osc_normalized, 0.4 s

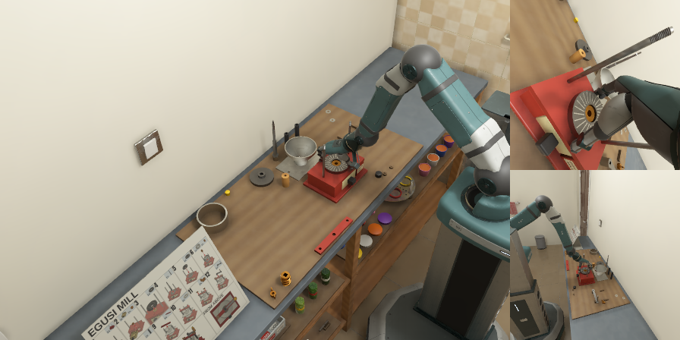R -2 -529 101, -26 -6 -96, 23 -97 0, 96, tips 16 -12 123, 24 103 125, 6 106 126. Base. Camera 1074 188 1378, -48 -51 -71, -67 74 -8

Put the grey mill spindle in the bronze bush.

[0.006, 0.024, 0.129, 0.000, 0.000, 0.000, -1.00, 0.000, 0.000, 0.000, 0.000, 0.000, 0.000, 0.000, 0.000, 0.000, 0.000, 0.000, 0.000]
